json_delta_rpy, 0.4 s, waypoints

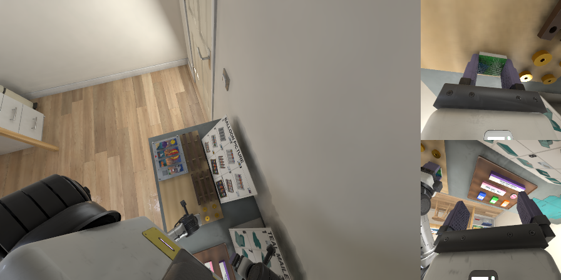R 74 -210 1077, -20 7 -98, -7 -100 -6, 94. L 65 50 844, 0 0 -100, 77 -63 0, 44. Base. Camera 207 31 1794, 30 20 -93, 56 -83 0

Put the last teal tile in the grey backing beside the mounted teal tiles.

{"right": {"position": {"x": -0.1, "y": 0.0, "z": 0.0}}, "left": {"position": {"x": 16.4, "y": 42.2, "z": 47.8}, "rotation": {"roll": 0.0, "pitch": 0.0, "yaw": -12.5}, "grip": 0.37}, "base": {"forward": 0.0, "left": -0.1, "turn_left": 0.0}}
